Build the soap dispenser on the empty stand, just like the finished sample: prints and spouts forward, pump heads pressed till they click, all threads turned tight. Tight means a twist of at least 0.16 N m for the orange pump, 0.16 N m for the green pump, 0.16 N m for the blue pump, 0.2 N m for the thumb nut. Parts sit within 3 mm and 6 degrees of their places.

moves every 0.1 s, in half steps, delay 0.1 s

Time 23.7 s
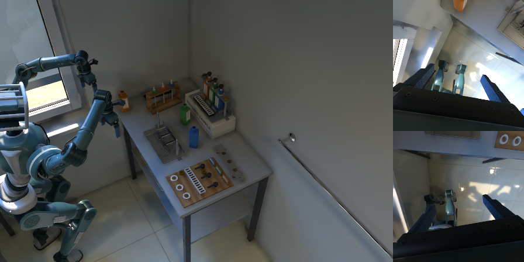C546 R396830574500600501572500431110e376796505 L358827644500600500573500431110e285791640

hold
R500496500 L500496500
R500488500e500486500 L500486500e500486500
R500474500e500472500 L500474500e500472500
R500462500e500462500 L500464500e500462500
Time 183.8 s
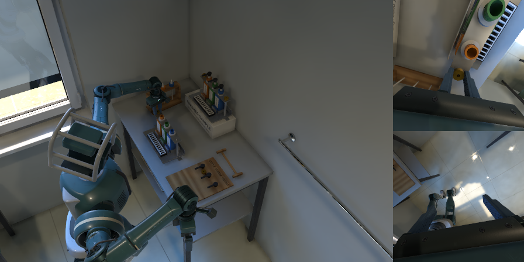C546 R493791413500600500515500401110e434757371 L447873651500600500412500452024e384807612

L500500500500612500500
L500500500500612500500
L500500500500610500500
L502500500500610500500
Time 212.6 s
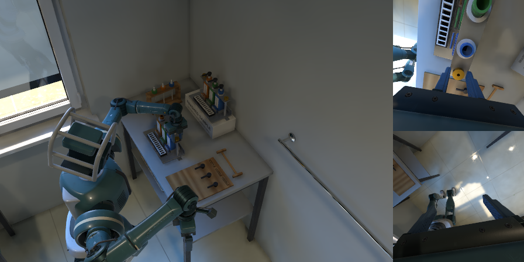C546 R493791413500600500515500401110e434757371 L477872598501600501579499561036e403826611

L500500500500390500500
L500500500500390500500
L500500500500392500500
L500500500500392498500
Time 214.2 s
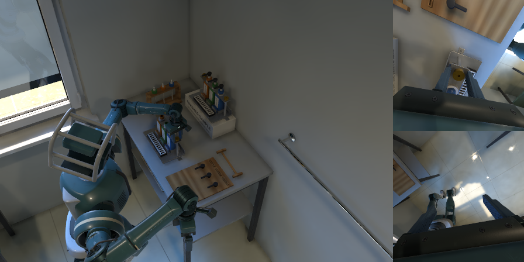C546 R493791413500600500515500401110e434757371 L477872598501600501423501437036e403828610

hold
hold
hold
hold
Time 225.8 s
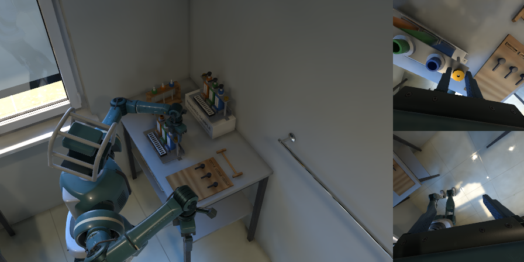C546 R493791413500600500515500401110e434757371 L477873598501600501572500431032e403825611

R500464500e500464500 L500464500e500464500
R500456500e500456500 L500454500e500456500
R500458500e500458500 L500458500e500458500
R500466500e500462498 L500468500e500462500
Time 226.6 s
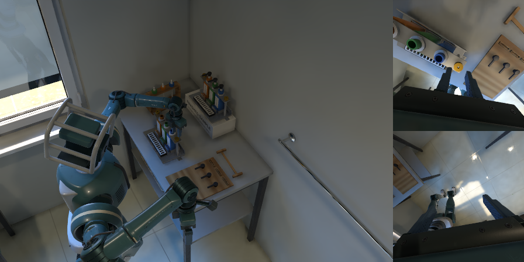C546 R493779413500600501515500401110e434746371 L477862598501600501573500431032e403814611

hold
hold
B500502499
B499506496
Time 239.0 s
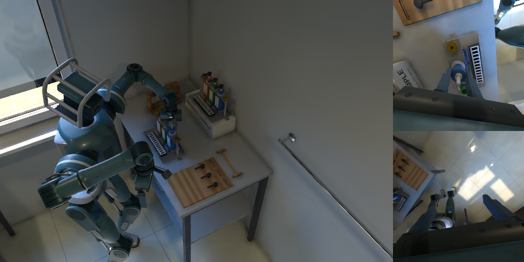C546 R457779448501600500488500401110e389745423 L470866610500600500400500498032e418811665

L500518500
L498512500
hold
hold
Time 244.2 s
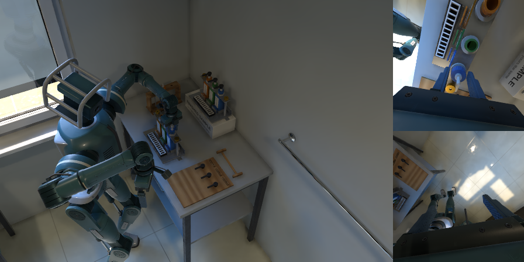C546 R457779448501600500488500401110e390746423 L470869610500600500572500570041e419811665

L500500500500392500500
L500500500500394500500
L500498500502398500500
L500498500502416500500
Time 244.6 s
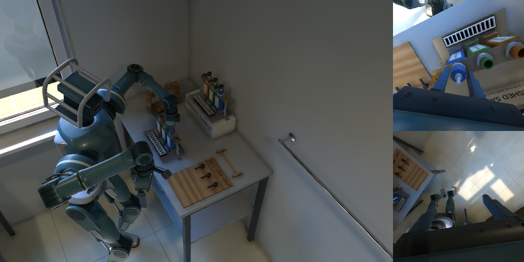C546 R457779448501600500488500401110e390746423 L470869610500600500500500600041e418812665

L500500500500438500480
L500500500500468500500
L500500500500490500500
hold
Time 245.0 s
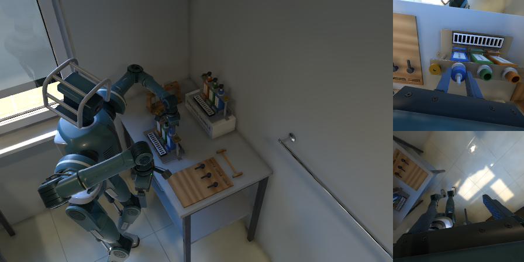C546 R457779448501600500488500401110e390746423 L470869610500600500463500593032e419812665

hold
hold
L500500500500522500500
L500500500500548500500
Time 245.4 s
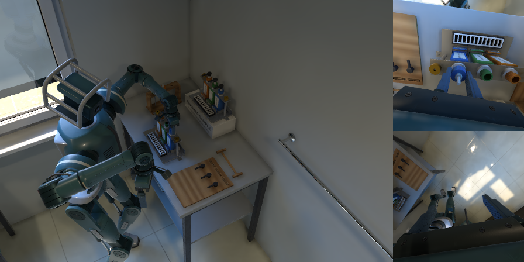C546 R457779448501600500488500401110e390746423 L470869610500600500468500595032e419812665

L500500500500576500500
L500500500500596500500
L500500500500604500500
L500500500500606500500e500490502
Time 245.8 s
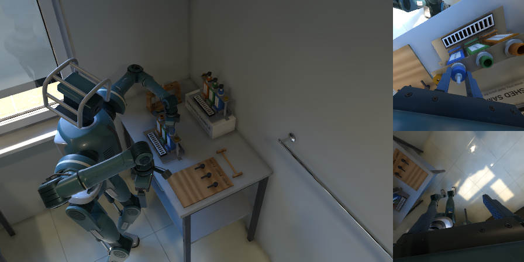C546 R457779448501600500488500401110e390746423 L470869610500600501533499594032e419812665

L500500500498608500500
L500500500498608500500
L500502500500606500500
L500502500500608500500
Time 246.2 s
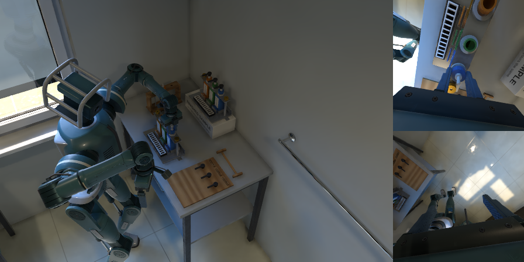C546 R457779448501600500488500401110e389746423 L470869610500600500586500550032e419811665

L500500500500608500500
L500500500500608500500
L500500500500606500500
L500500500500608502500
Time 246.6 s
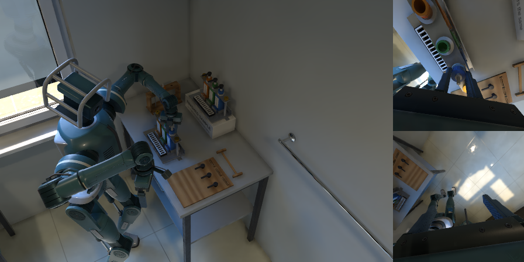C546 R457779448501600500488500401110e389746423 L470869610501600500596499472032e419811665

L500500500500608502500
L500500500500608500500
L500502500500608500500
L500502500500606500500
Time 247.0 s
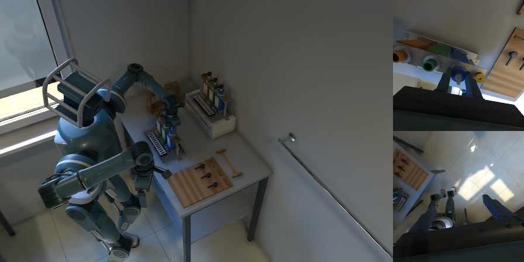C546 R457779448501600500488500401110e389746423 L470869610500600500537500407032e419811665

L500500500500606500500
L500500500500604500500
L500500500500586500500
L500500500500562500510
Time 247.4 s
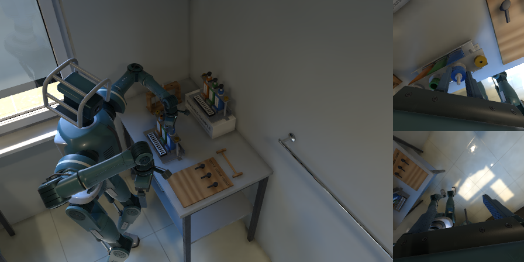C546 R457779448501600500488500401110e389746423 L470869610500600500472500404032e419811665

L500500500500534500500
hold
hold
L500500500500496500500
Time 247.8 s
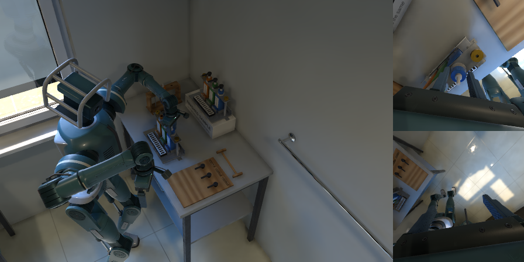C546 R457779448501600500488500401110e389746423 L470870610500600500452500412042e418811665

L500500500500476500500
L500500500500452500500
L500500500500426500500
L500500500500404500500
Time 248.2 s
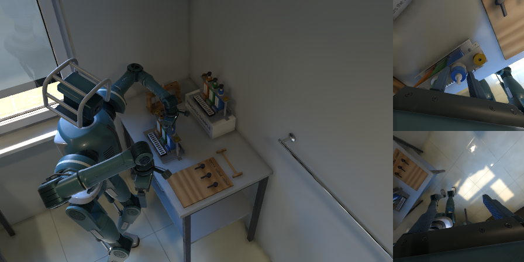C546 R457779448501600500488500401110e389746423 L470869610501600500484500401042e418811665

L500500500500394500500
L500500500500390500500
L500500500500390500500e502494500
L500500500500392500500
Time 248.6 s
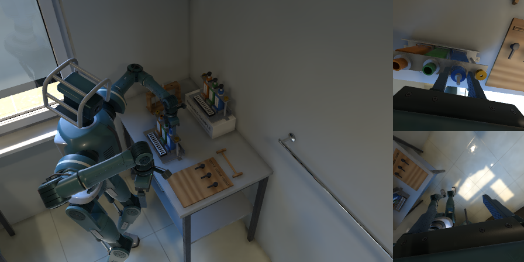C546 R457779448501600500488500401110e389746423 L470870610500600500561500420042e419811665

L500500500500392500500
L500502500500390500500
L500500500500390500500
L500500500500392500500
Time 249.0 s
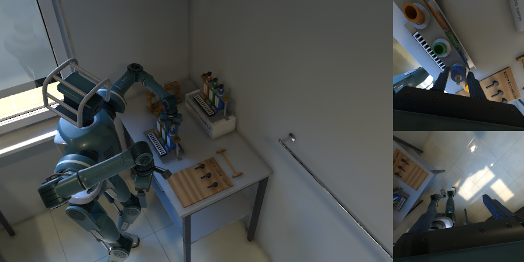C546 R457779448501600500488500401110e389746423 L470870610500600500598500480042e419811665

L500500500500392500500
L500500500500392500500
L500500500500392500500
L500500500500390500500
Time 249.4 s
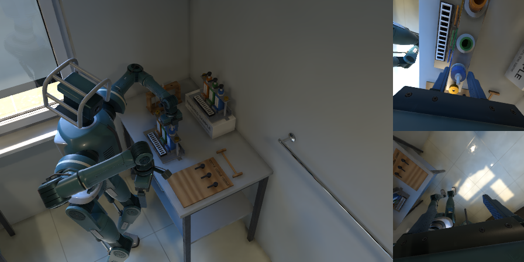C546 R457779448501600500488500401110e389746423 L470870610500600500582500557042e418811665

L500500500502392500500
L500500500502392500500
L500500500500392500500
L500500500500390500500
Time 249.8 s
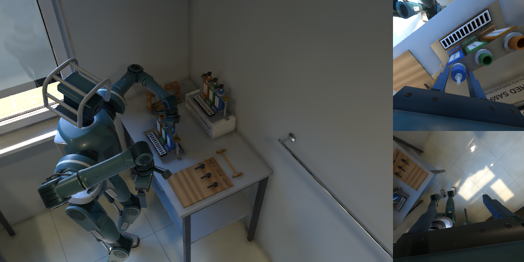C546 R457779448501600500488500401110e389746423 L470870610500600500504500600042e419812665

L500500500500390500500
L500500500500394500500
L500500500500414500500
L500500500502438500479
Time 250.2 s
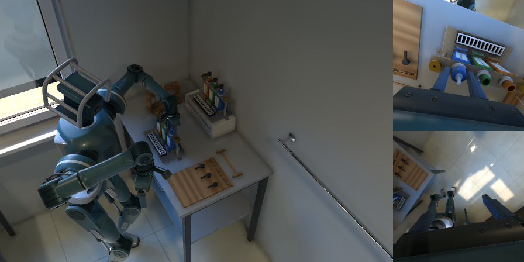C546 R457779448501600500488500401110e389746423 L470870610500600500435500576042e418812665

L500500500502468500500
L500500500500490500500
hold
hold
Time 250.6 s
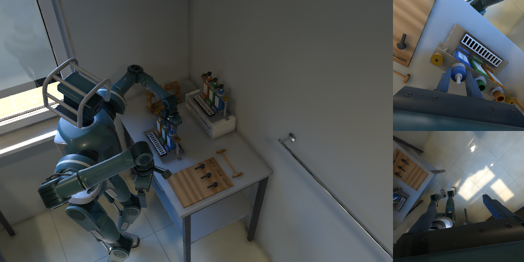C546 R457779448501600500488500401110e389746423 L470870610500600500424500565032e418813665

hold
L500500500500524500500
L500500500500550500500
L500500500500578500500e500492502
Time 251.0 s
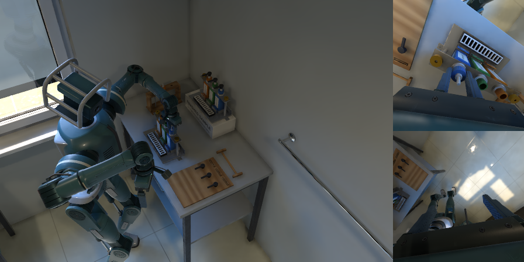C546 R457779448501600500488500401110e389746423 L470870610500600500433500574032e418813665

L500500500500600500500
L500500500500608500500
L500500500500610500500
L500500500500612500500
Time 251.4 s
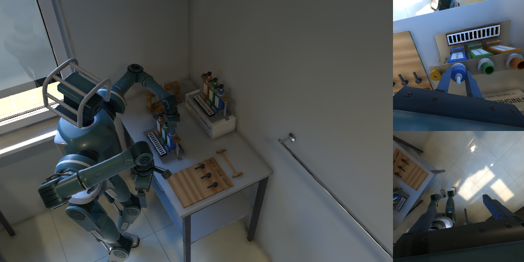C546 R457779448501600500488500401110e390746423 L470870610500600501510499599032e419812665

L500500500500612500500
L500500500500610502500
L500500500500612502500
L500500500500612500500
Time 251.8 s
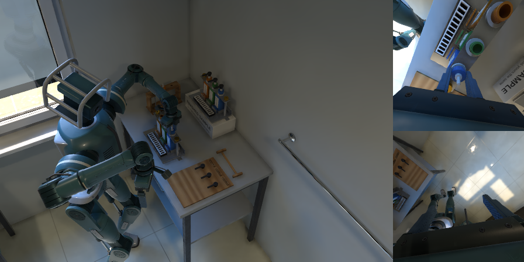C546 R457779448501600500488500401110e390746423 L470870610500600501574499567032e419812665

L500500500498610500500
L500500500500612502500
L500500500500608500500
L500500500500588500500
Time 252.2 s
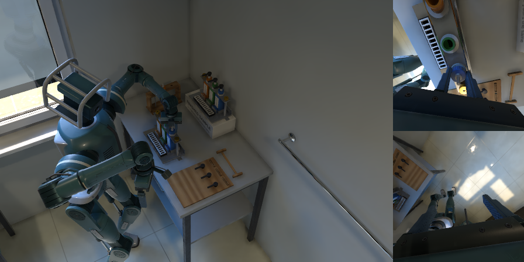C546 R457779448501600500488500401110e389746423 L470870610500600500599500490032e419812665

L500500500500564500500
L500500500500544500500
L500500500500530500500
L500500500500530500500
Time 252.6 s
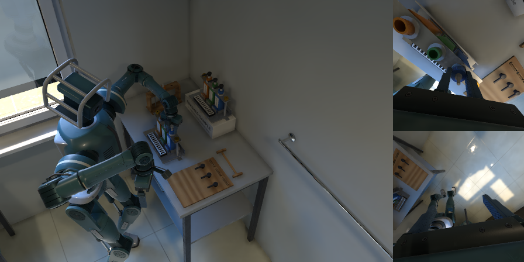C546 R457779448501600500488500401110e390746423 L470870610500600500584500446032e419811665

L500500500500538500500
L500500500500540500500
L500500500500540500500
L500500500500542500500
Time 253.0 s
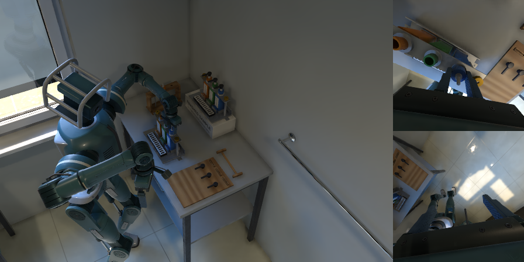C546 R457779448501600500488500401110e390746423 L470870610500600500566500425032e419811665

L500500500500542500500
L500500500500532500500
L500500500500520500500
L500500500500494500500
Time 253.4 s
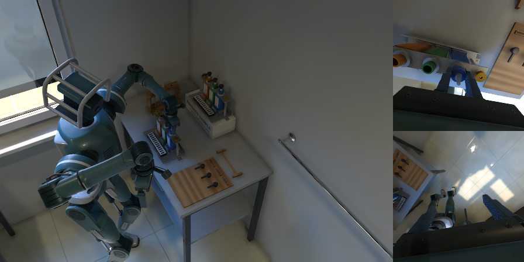C546 R457779448501600500488500401110e390746423 L470870610500600500548500412032e418811665

hold
hold
hold
hold
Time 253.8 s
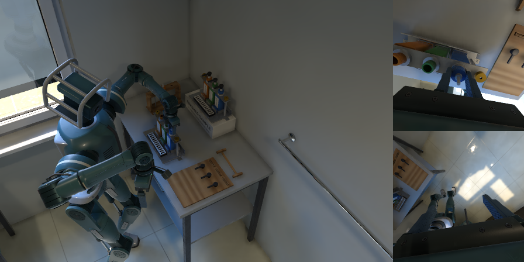C546 R457779448501600500488500401110e390746423 L470870610500600500551500414032e418811665

L500500500500500500510
L500500500500500500506
hold
hold
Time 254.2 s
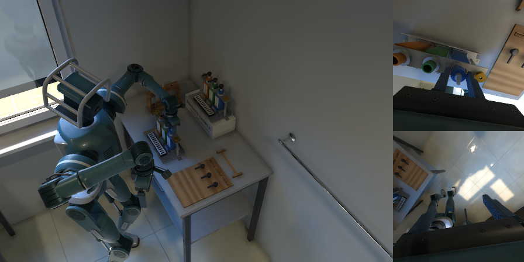C546 R457779448501600500488500401110e390746423 L470870610500600500551500414038e418811665

L500492500
L500468500
L497444508500494500500
L487432535500478500500
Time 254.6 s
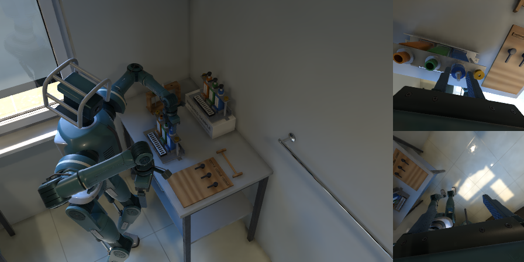C546 R457779448501600500488500401110e390746423 L470865610501600500552500414038e418811665

L478432564500462500500
L468448588500448500500
L464464602500440500506
L462476606500436500500
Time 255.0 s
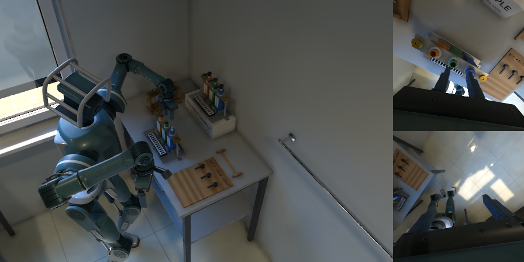C546 R457779448501600500488500401110e390746423 L464853626501600500576499435038e406797669

L462484606500434500500e412430487
L462490608500434500500e422450484
L463494610500436500500e436456480
L463498610502436502500e450462481
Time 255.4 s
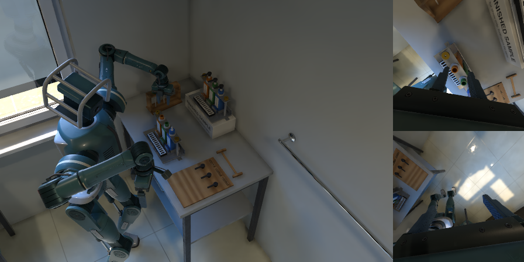C546 R457779448501600500488500401110e390746423 L455849652501600500599499485044e382779665

L460502608502434502500e460474484
L460506608500434500500
L463508610500434500500
L462512608502436500500
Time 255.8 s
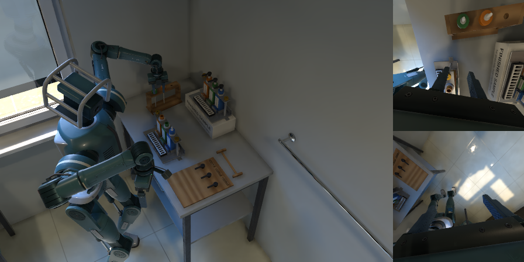C546 R457779448501600500488500401110e390746423 L448850673501600500596499529044e376775663

L464516602502440500500
L468520588502448500500
L476524567502460500500
L486522540500476500500
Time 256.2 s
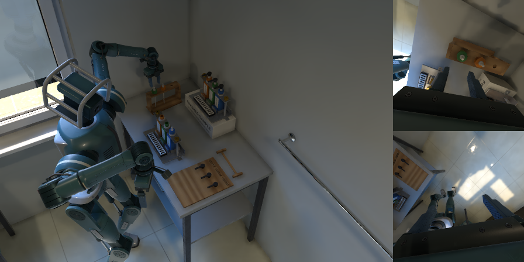C546 R457779448501600500488500401110e389746423 L440855695501600500573499568044e376775663

L494518519500490500500
L499512506
L500510500
hold
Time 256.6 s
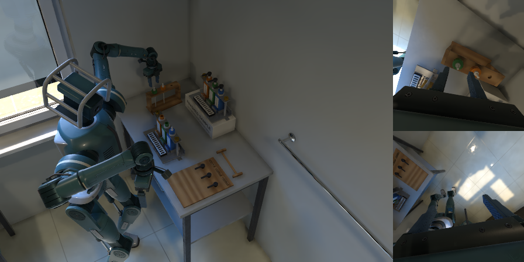C546 R457779448501600500488500401110e389746423 L439858697501600500570499572044e377776663

hold
hold
hold
hold
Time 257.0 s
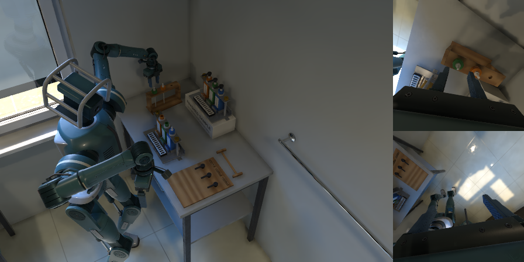C546 R457779448501600500488500401110e389746423 L439858697501600500570499571044e377776663

L498520500500498500500
L498542500
L498552500
L498552500e511522509
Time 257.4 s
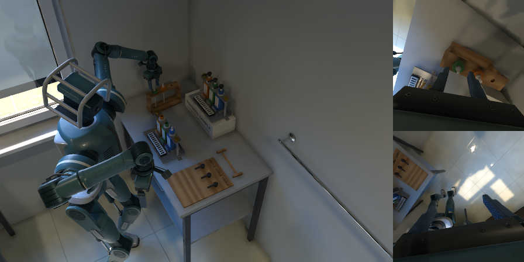C546 R457779448501600500488500401110e389746423 L439864697501600500569499572044e379777664

L500542498
L500530500
L500516500
hold
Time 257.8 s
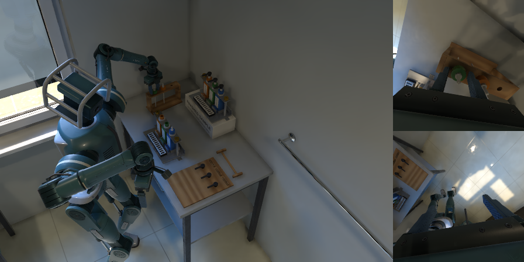C546 R457779448501600500488500401110e389746423 L439872697501600500569499572044e381781665

hold
L498500500500500500477
hold
hold
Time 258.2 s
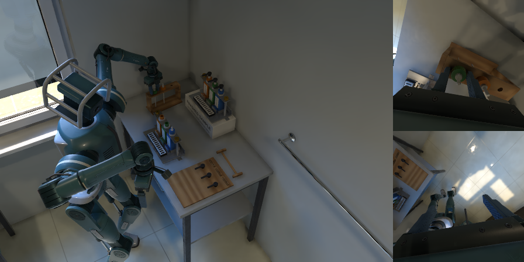C546 R457779448501600500488500401110e389746423 L439872697501600500569499572035e381781665

hold
hold
hold
Le498508502
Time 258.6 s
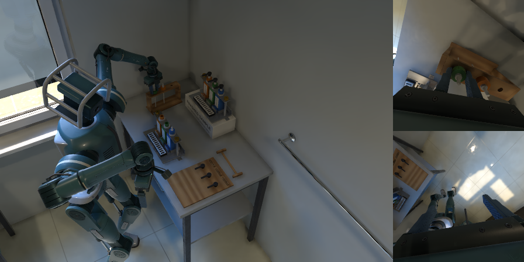C546 R457779448501600500488500401110e389746423 L439872697501600500569499572032e381781665

Le488520503
Le484528504
Le484532504
Le482534502
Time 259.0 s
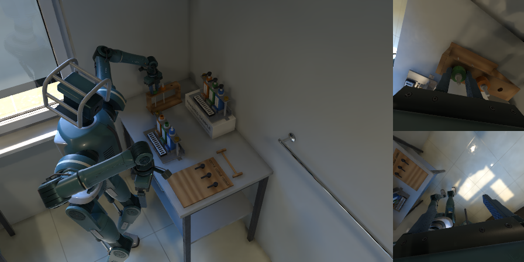C546 R457779448501600500488500401110e389746423 L439872697501600500569499572032e378786666

Le484534502
Le486534501
Le488534501
Le490534501
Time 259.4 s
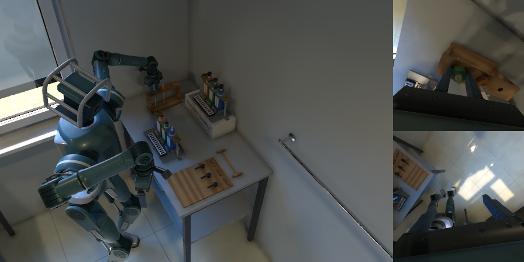C546 R457779448501600500488500401110e389745423 L439872697501600500569499572032e374793666

Le490532499
Le494530501
Le496520500
L502500500
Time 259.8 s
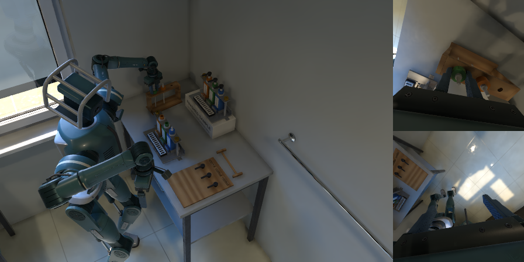C546 R457779448500600500488500401110e390746423 L439872697501600500569499572032e372799666

hold
hold
hold
L500470500
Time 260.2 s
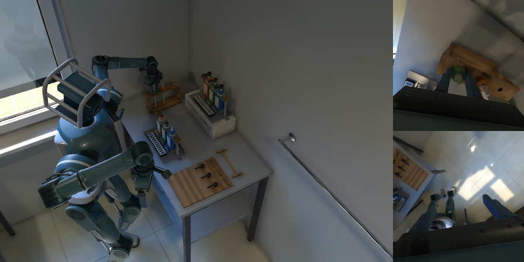C546 R457779448501600500488500401110e390746423 L439872697501600500569499572032e373799666

L500438500
L500408498
L500392498e496490498
L500390500e500498500
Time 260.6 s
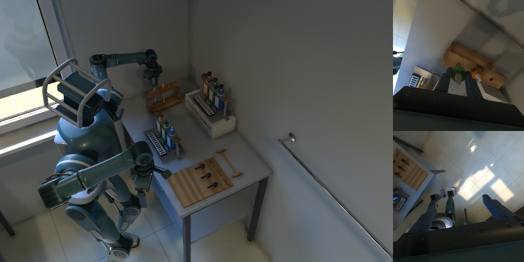C546 R457779448501600500488500401110e390746423 L439854697501600501569499572032e370797665

L502400496498496500500
L506424479498480502500
L514446460500460502500
L522462438500434500500e504480500
